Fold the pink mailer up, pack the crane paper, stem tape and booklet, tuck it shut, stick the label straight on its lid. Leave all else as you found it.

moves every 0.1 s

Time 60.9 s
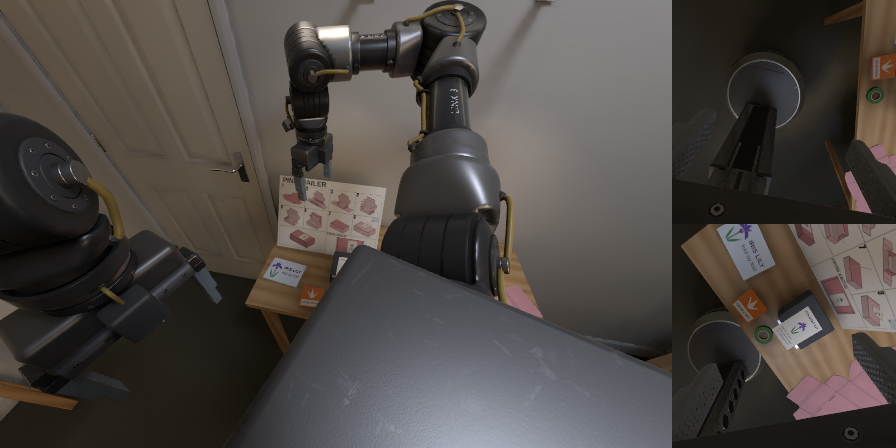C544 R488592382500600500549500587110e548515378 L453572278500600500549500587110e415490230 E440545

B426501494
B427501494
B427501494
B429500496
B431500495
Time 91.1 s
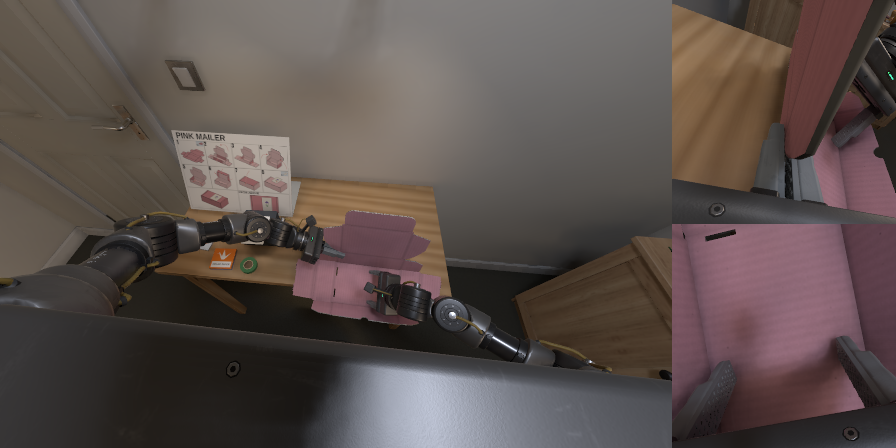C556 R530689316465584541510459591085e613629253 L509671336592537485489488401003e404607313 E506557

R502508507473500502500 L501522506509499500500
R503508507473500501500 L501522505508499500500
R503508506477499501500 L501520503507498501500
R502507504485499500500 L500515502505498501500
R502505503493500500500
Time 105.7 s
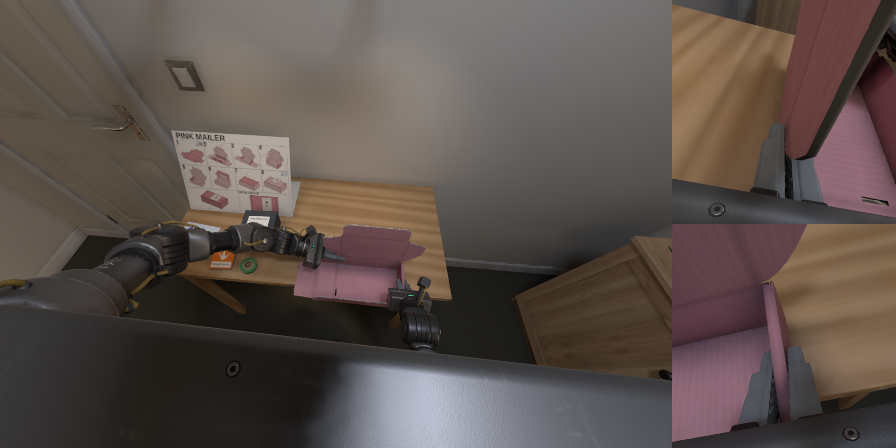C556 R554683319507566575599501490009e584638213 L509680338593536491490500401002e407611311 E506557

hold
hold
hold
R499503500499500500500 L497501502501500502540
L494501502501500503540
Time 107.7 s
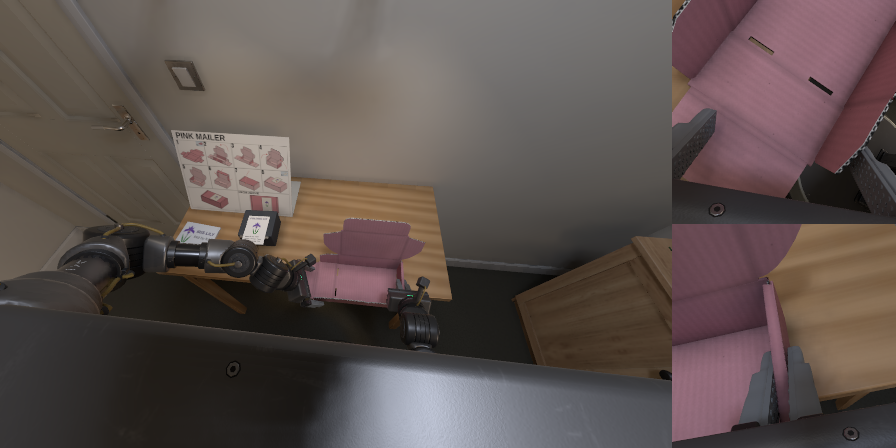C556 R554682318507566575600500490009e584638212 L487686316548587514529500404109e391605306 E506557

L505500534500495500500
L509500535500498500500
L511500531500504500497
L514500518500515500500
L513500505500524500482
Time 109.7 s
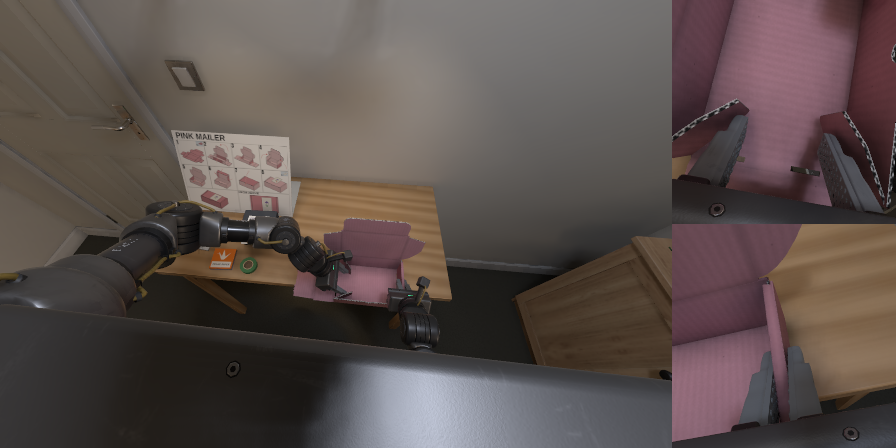C556 R554682318507566575600500490009e584638212 L510686319549587495490500400067e416604320 E506557

L505500506500500500528
L503500506
L501500505
L501500503
hold
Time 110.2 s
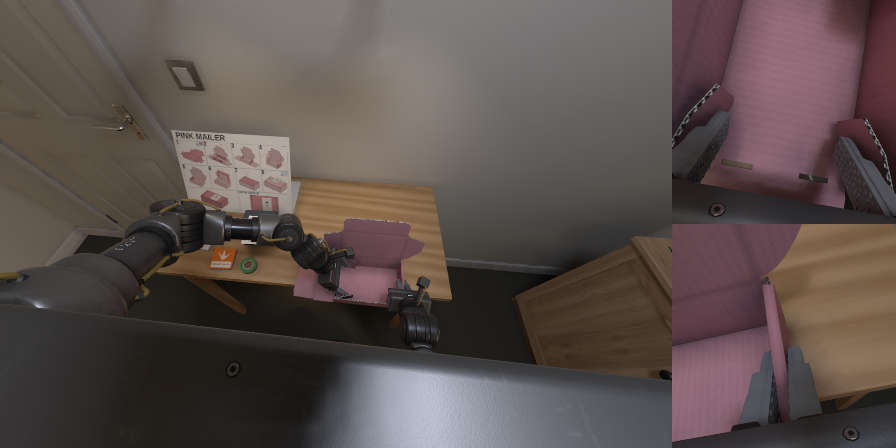C556 R554682318508566575600500490009e584638212 L511686321549587495490500401088e418604321 E506557

hold
hold
L499484500500499499490
L496468498500499499490
L485459493500497498490
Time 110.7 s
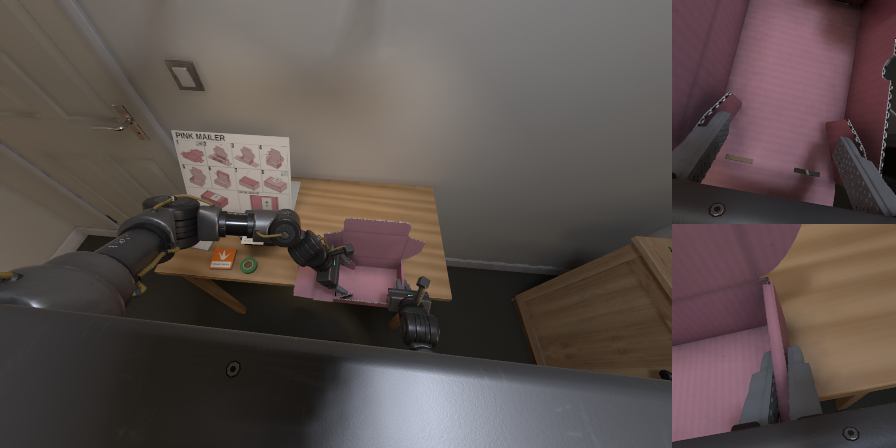C556 R554682318508566575600500490008e584638212 L510678320550587496491500400080e416602322 E506557

L473461486501494497500
L460475478503486492472e437499472
L453488473504479488482
L454499472504475485500
L460501477505473484500
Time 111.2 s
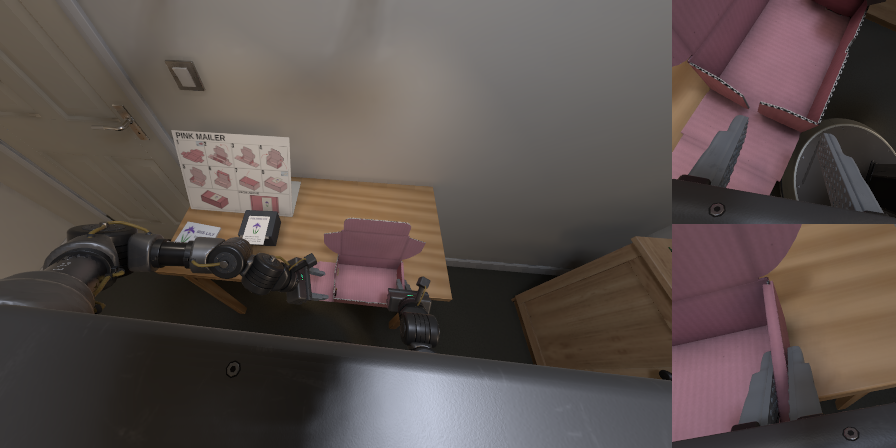C556 R555683318508566575600500490009e584638212 L492669309562577516520504402060e388603306 E506557

L466506482506473484500
L468511484506472485500
L469516486507472485500
L470519487507471485500
L471522489507471484500
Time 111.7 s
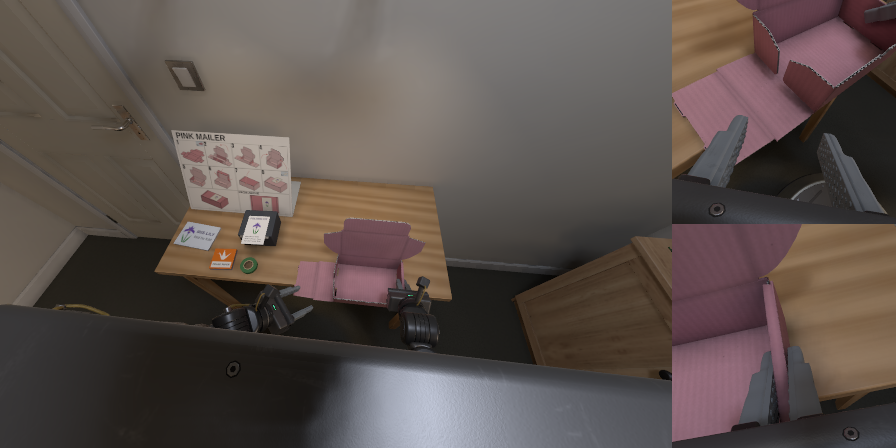C556 R554683318508566575599500490008e584638212 L478675302564558551562502421060e373613267 E506557

L473523491507472484500e513523445
L475525495507472484500e522524453
L477526498507473484500
L478532501507473483500
L479537504506474482500
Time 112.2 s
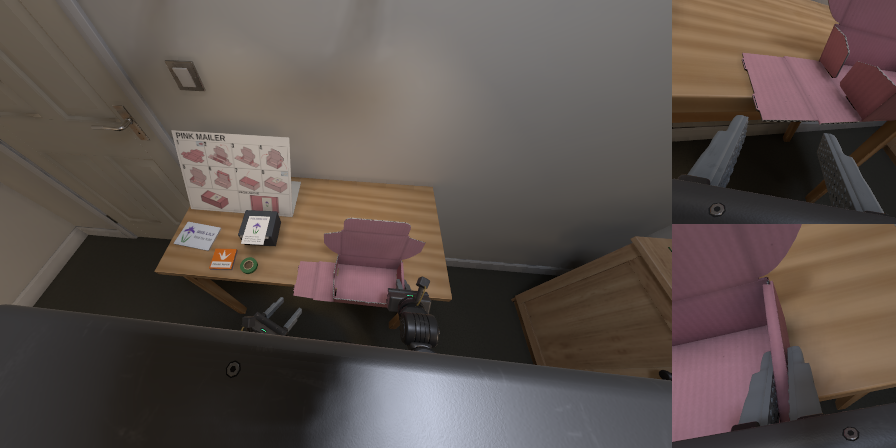C556 R554683318508566575599500490008e584638212 L466688301547535581588487455060e384625245 E506557

L485539510506475481500
L491536518506478481500
L499528530506482483500
L502515537504487486500
L503489529502492490500
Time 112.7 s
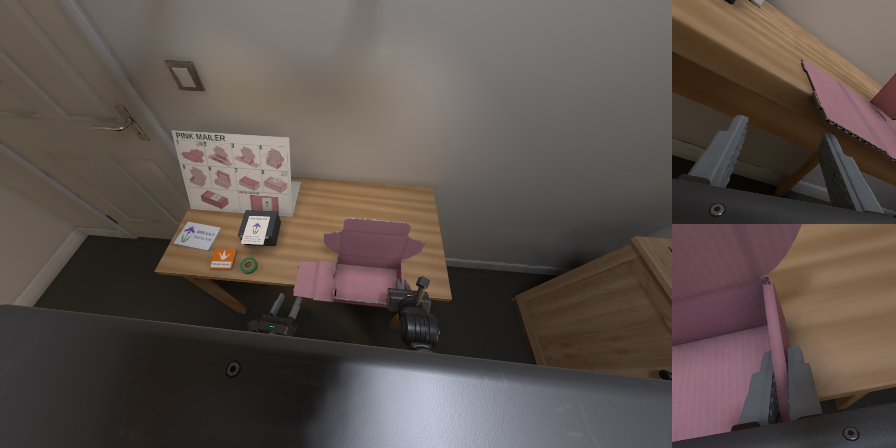C556 R554683318508566575600500490008e583638212 L464700313528516595591463480060e411637237 E506557

L502466513501496492500e482495506
L507456502501498487500
L515459500502498479500
L524466499502497473500
L529472499501495471503
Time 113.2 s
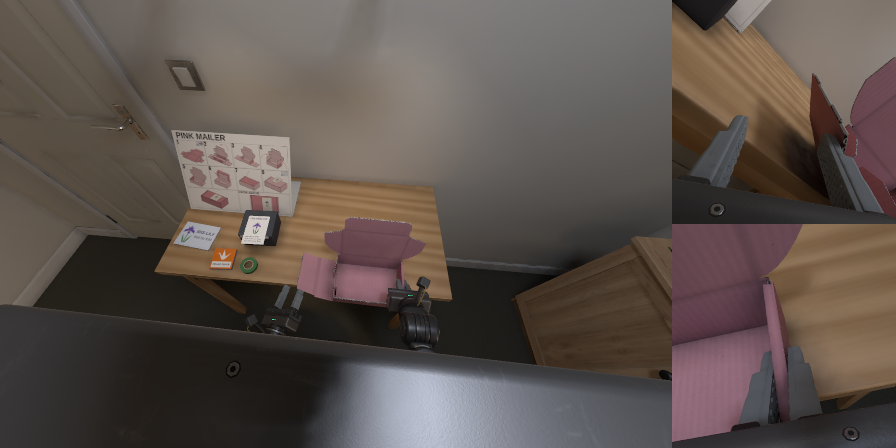C556 R554683318507566575599500490009e584638212 L470682314526506596577438483060e408636236 E506557

L534477499500494471503
L539481499499493472500e543509490
L546485499498493474500e551509491
L550488499497493476500e556507491
L545491499496494482500e550504492
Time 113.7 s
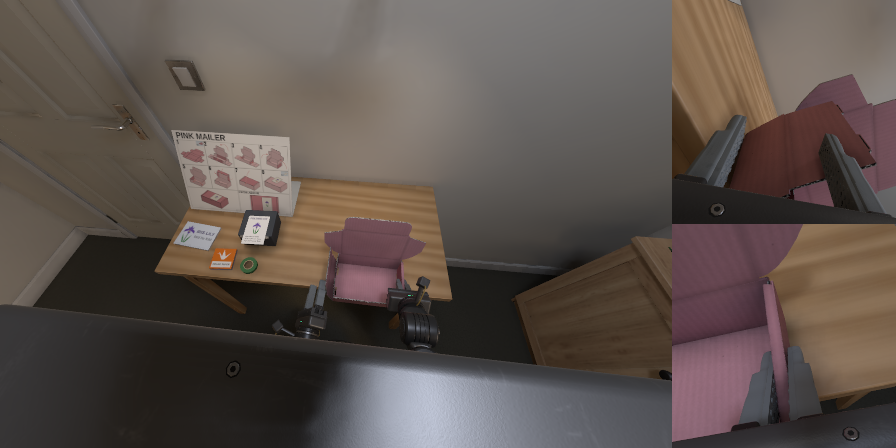C556 R554682318508566575599500489009e583638212 L491674314516499599544410492063e429640231 E506557

L533495500496496489500
L518498500497498495500
hold
hold
L501500501500500500500
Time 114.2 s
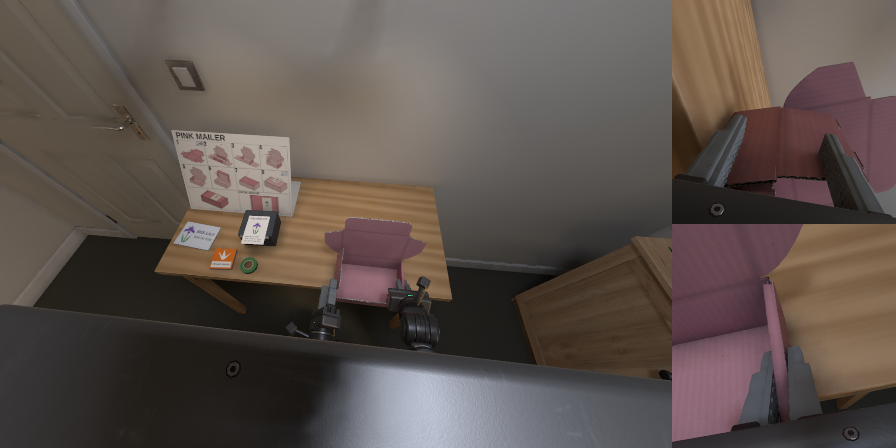C556 R554683318507566575599500490009e584638212 L497673314513501599537407496063e438640230 E506557

hold
hold
L501500501500500501503
L505500502501500508500
L510500505501500516505
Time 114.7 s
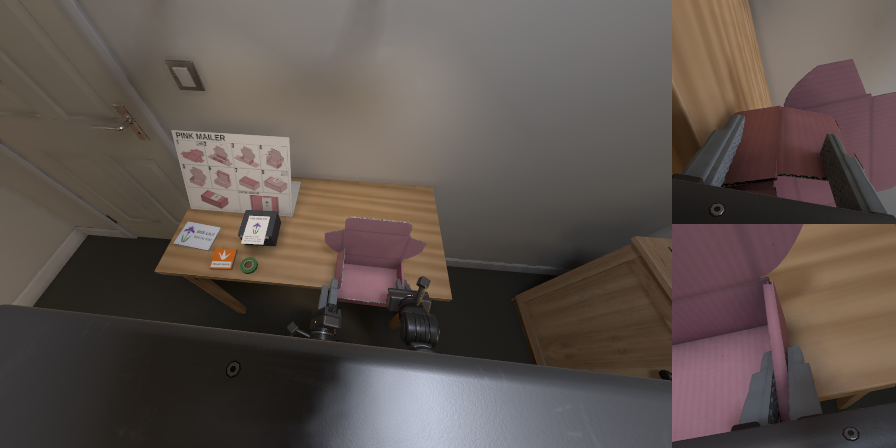C556 R555683318508566575599500489009e584638212 L498673314512501599543410496068e439640230 E506557

L514501513502501522500
L515501520502501525497
L514502526502500527500
L513503526502499528489
L510504518502499531500
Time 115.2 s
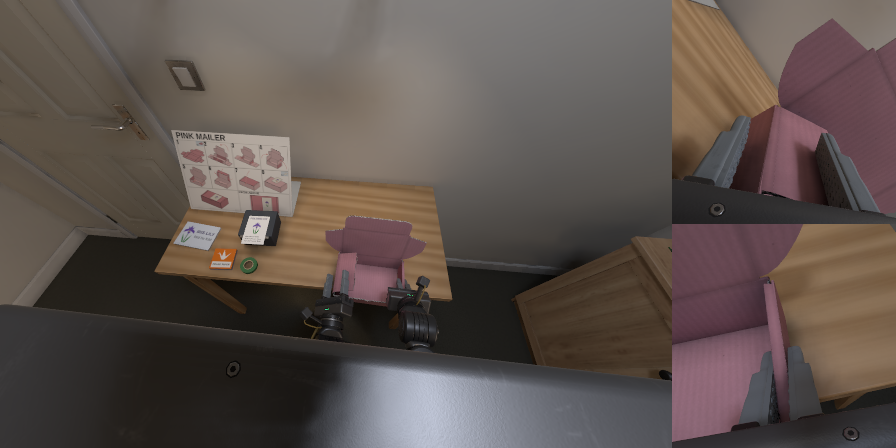C556 R555683319509566574599500488009e582638212 L504674323512502599576435492057e445641237 E506557

L509505508502500534494e512499504
L507506503499502535500e503500500
L505509501494503533496e494501502
L503512501485505529500e485502506
L501516500477505524491e484501506
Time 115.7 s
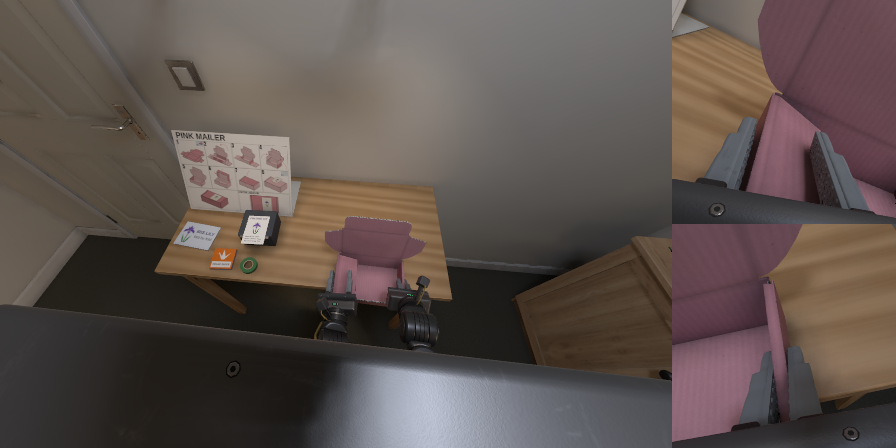C556 R555683319509566574599500489008e583638213 L506677324512518598598482491042e445641240 E506557

L497519498472504521500
L495521495471503519488
L491515496480502512500
L491508497488501505500
L491503501489499502497
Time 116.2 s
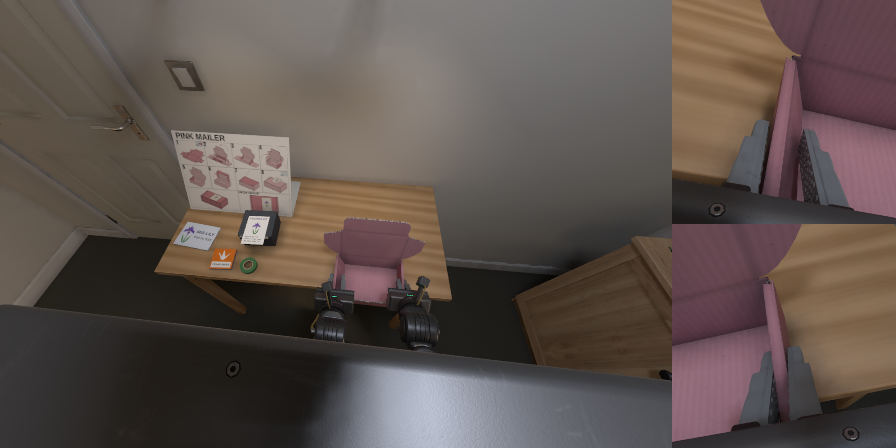C556 R554683319507566575600500490008e583638212 L503683323509551585599500490024e441642241 E506557

L495500503485499502500
R500503499499500500500 L499500510482499502500
L500501516484499501500
L501501521488499501500e510500523
L501501520492500501476
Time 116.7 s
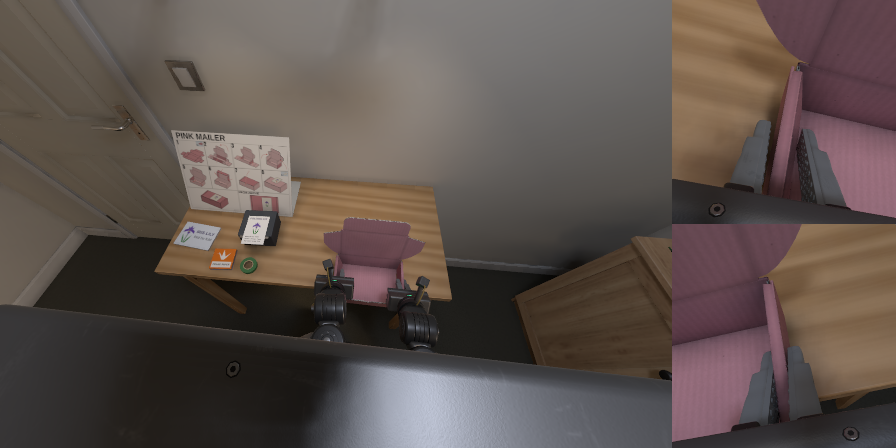C556 R554683318508566575599500489008e583638212 L503684328507570571600500490018e445642246 E506557

L501501514
R500503499 L498501508
hold
hold
hold
R499503498499497500517 L499501504499497500500
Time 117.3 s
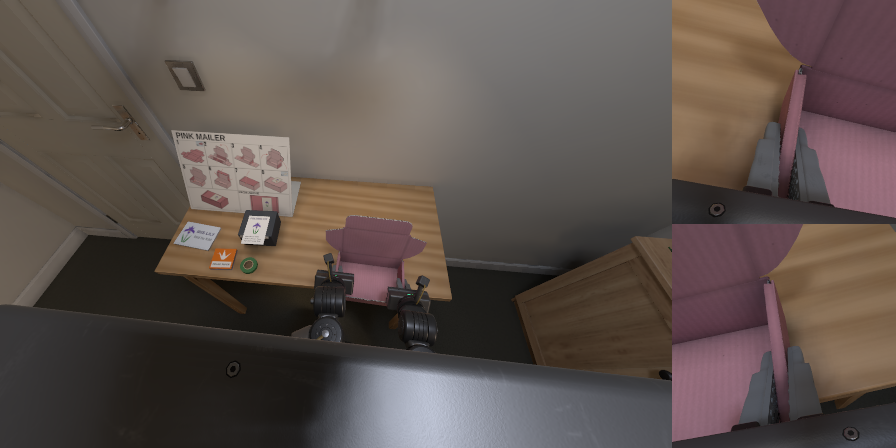C556 R555683319510566574599500487009e582638213 L503684330509572569599500488009e444642250 E506557

hold
hold
L499501504
hold
hold
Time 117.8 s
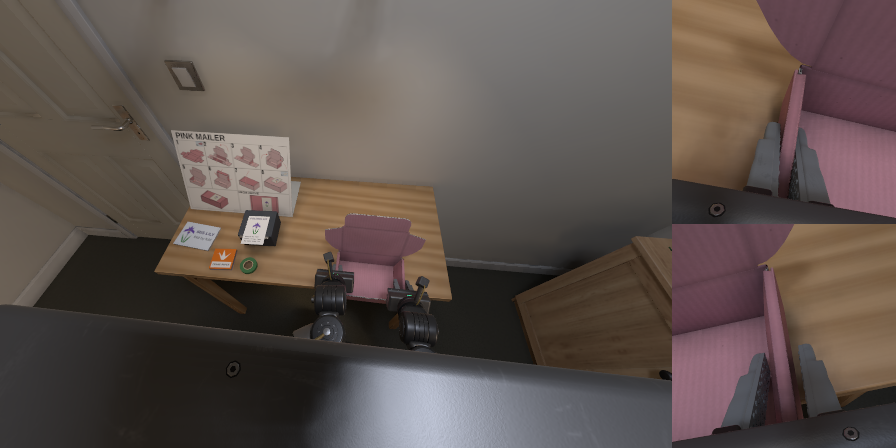C556 R554683318508567574599500490026e583638212 L503684331508572569599499489009e445642250 E506557

R500500501
R501500508498499500500
R502500515496500501500
R503500521495500501500
R502500521495500501474
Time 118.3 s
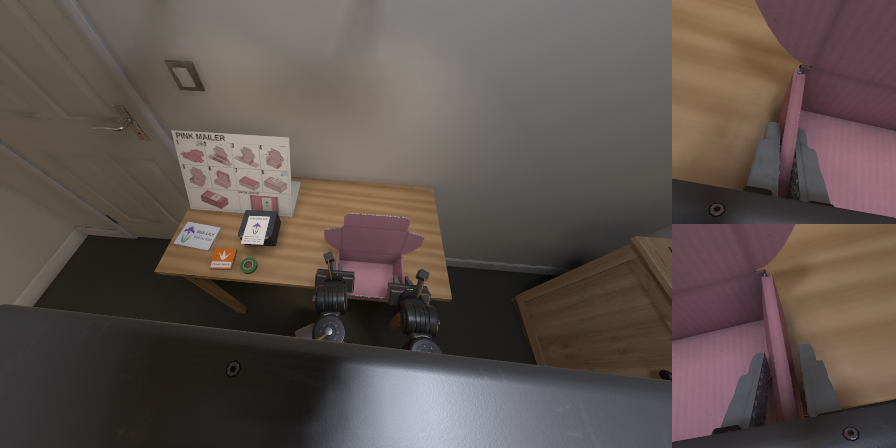C556 R555683323507570571600500490026e583639217 L503684331506572569600500491009e446642250 E506557

R502500514
R501500506
hold
hold
hold
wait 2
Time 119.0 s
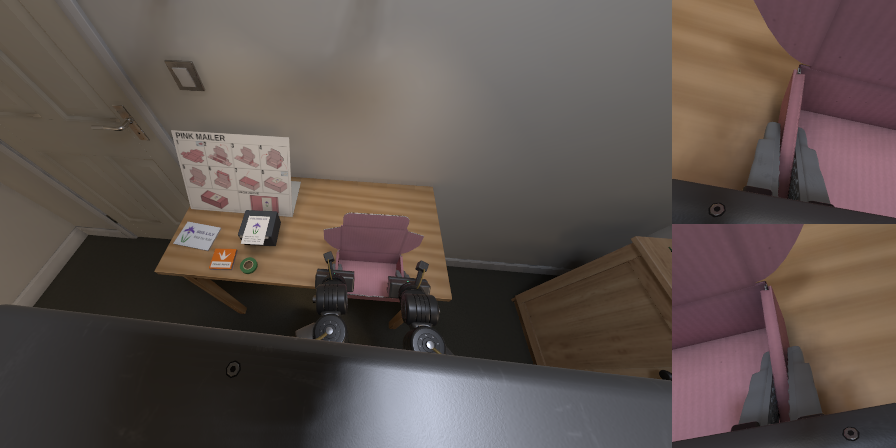C556 R555683326506572569600500491009e584639221 L503684332506572569600500492009e447642250 E506557

R501500506 L501501503
R502500512 L501501509
R502500518 L502501516
R502501521 L502501519
R502501520e499502518 L501501517
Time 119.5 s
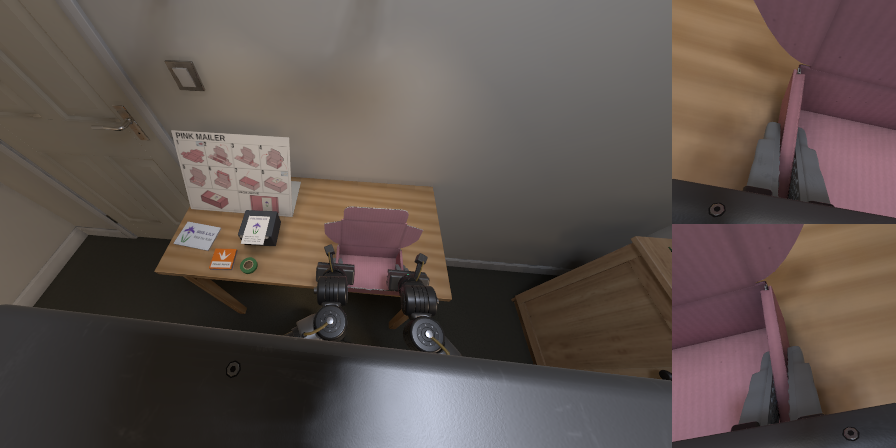C556 R555684332505572569600501492009e584640225 L503684338506572569600500492009e447641254 E506557

R502501515 L501502512
R502506509 L501507506
R502512504 L501513502
R502517502 L500518499
R502522502 L500523499
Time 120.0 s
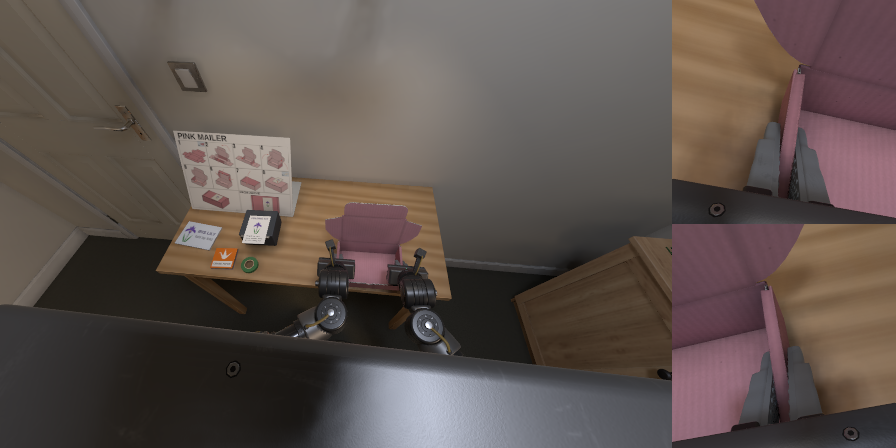C556 R556684337505572570600501492009e585640231 L504684342506572569600500492009e449641258 E506557

R502523502
hold
R501503505499500500500 L501503505498500500500
hold
hold
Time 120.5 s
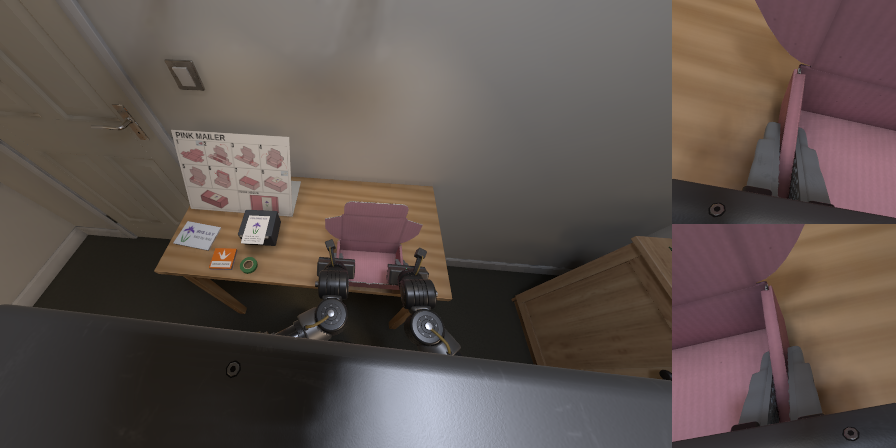C556 R556683336505571570600500492009e584640229 L504683341506571570600500492009e448641256 E506557

R501503501
L500503499
R500506500498500500506 L500506500498500500506
R500511501497500500500 L500510501
R501516503496499500500 L500515502497500501500
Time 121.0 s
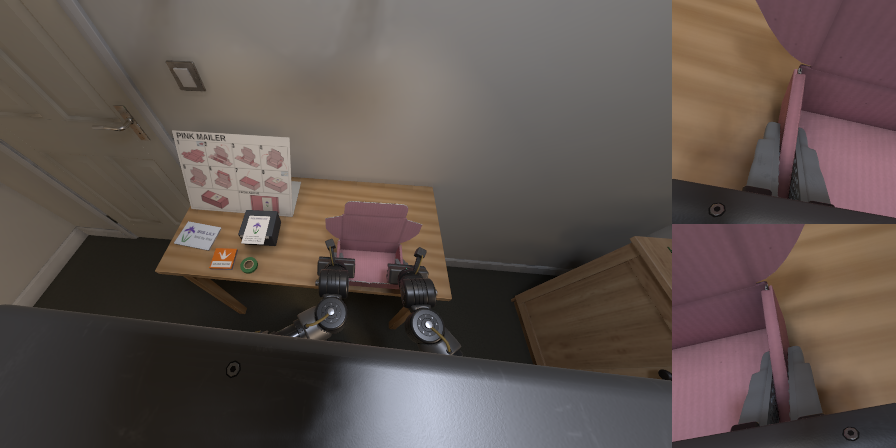C556 R556684338505571570600500492009e585641231 L504684343506571570600499493009e449641258 E506557

R501519504 L500518504
R501522504 L500521504
R501521505498500500506 L500521505
R501519505 L500519505
R501515504
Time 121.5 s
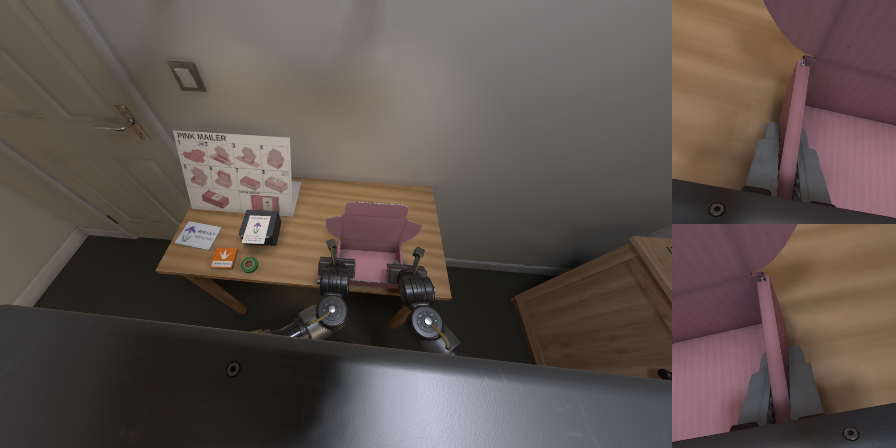C556 R556687339505573568600500493010e585641233 L504687344505573569600500492010e450641259 E506557

L499514505500500500506
L499514505500500500500
hold
hold
hold
hold
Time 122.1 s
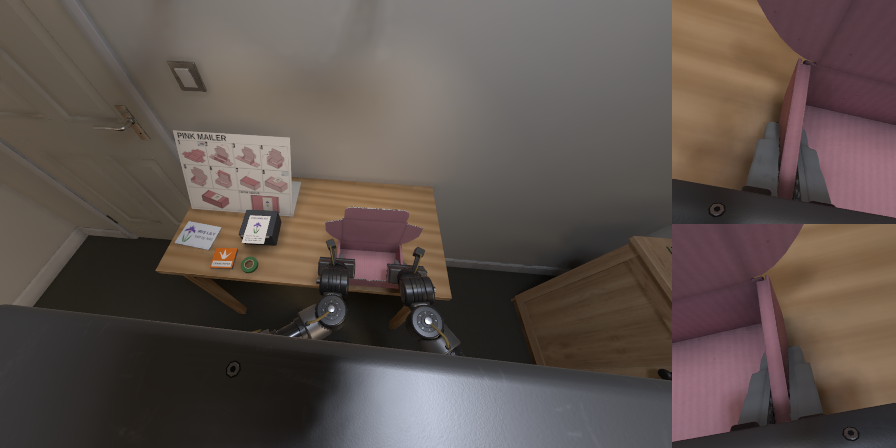C556 R556687338505573568600500492009e584641233 L504687344506573568600499493009e450641259 E506557

R501514504500500500509 L499513505500500501509
R501515504 L499514505
R501516504 L499514506
R501515505501500500509 L499514506
hold
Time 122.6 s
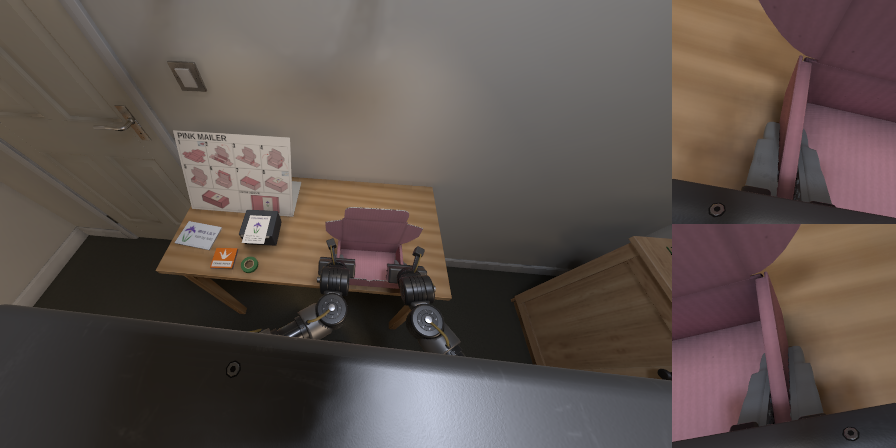C556 R557688338505574567600500492010e584641233 L504688344505574567600500492010e450641260 E506557

hold
hold
R501514505502500500510 L499513506503500500510
hold
hold
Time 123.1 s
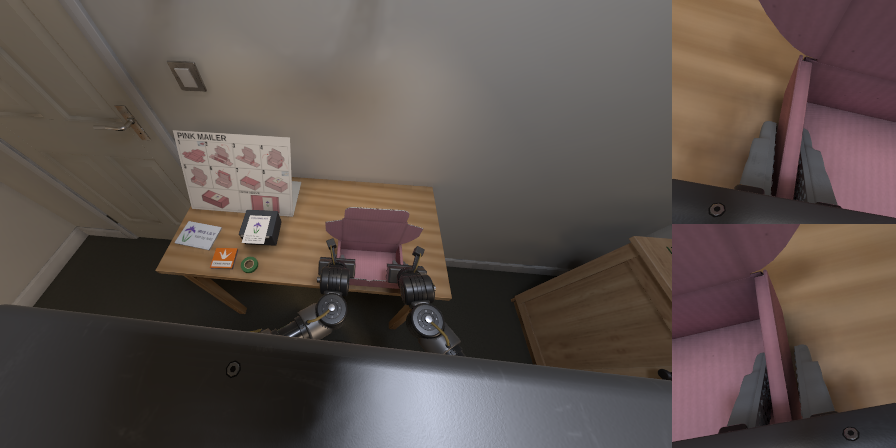C556 R556688338504575566600501492020e584641233 L505688343506575566600499492020e450641259 E506557

R502513506
R502513506503500498500
R504513506503500494500 L496512507504500506500
R506513505503500491500 L494512507504500510500
R505513505503500492500 L495512507504500509500
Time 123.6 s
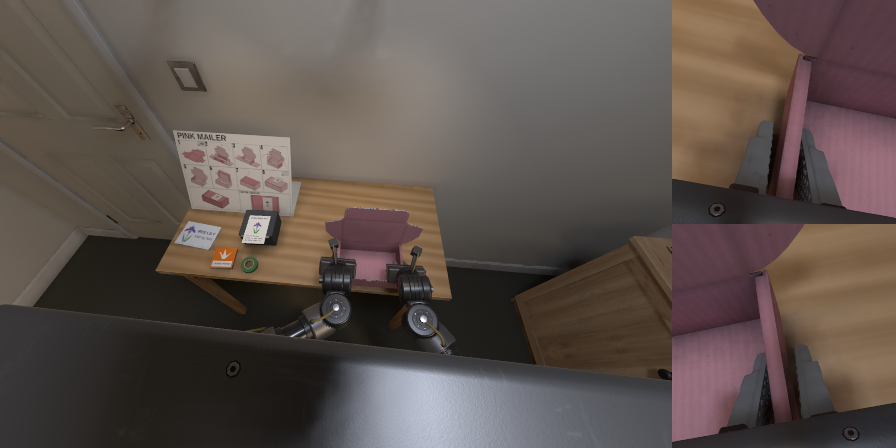C556 R557688338509575566600494493020e583641234 L504688343501575566600506492020e452641260 E506557

hold
hold
hold
R502510506 L500504507504499496506
R502508506 L502496507504499492500
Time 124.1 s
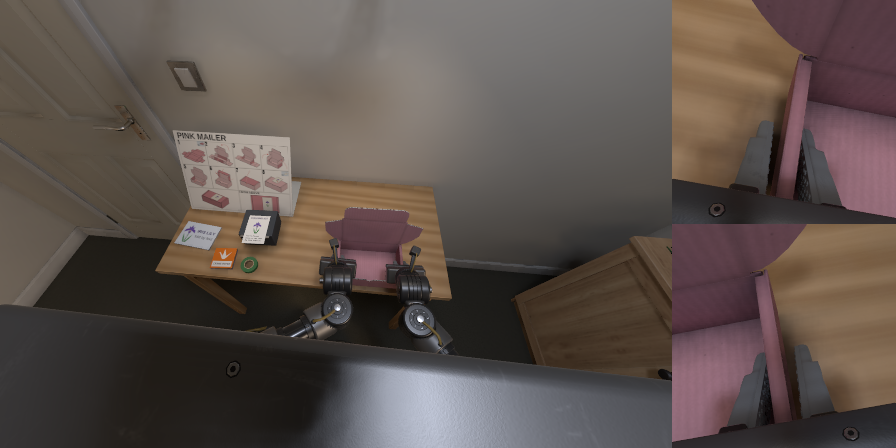C556 R557688338511575565599492493020e582641235 L504688343502575566600504492020e452640260 E506557

L502483507504499493500e489500498
L502471506
R503508503 L502460502
L504456499501502500500e513497500
L517454499504511499500e510498496
